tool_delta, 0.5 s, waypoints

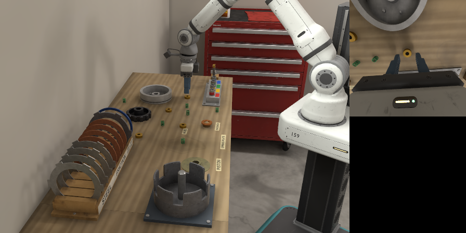R 54 623 1539, -1 100 0, 14 0 99, 39. Base. Camera 666, 0 44 90, 100 0 0

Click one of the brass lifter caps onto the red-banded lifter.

R498499528500501500500
